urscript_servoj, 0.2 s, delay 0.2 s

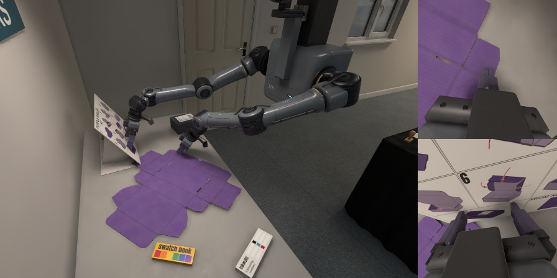R joints 58 15 -7 33 -37 -64 35, 762 -349 98, 37 -2 -93, -7 -100 -1, 94. L joints 70 -15 -105 57 -39 -27 111, 520 -240 20, 42 -36 -83, -65 -76 0, 0. Torso joints 410. Base. Camera 825 726 760, -38 -75 -55, -90 44 2
servoj([1.0131, 0.2606, -0.1257, 0.5768, -0.6471, -1.1159, 0.6117]) # right
rq_move(0) # right
servoj([1.2157, -0.2561, -1.8329, 0.9928, -0.6889, -0.4638, 1.9337]) # left
rq_move(255) # left
set_torso([0.410])
set_base([0.000, 0.000, 0.0000])

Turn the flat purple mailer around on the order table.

servoj([1.0026, 0.2598, -0.1354, 0.5906, -0.6373, -1.1212, 0.6254]) # right
rq_move(1) # right
servoj([1.2020, -0.2568, -1.8429, 0.9796, -0.6970, -0.4570, 1.9312]) # left
rq_move(241) # left
set_torso([0.409])
set_base([0.000, 0.000, -0.0001])
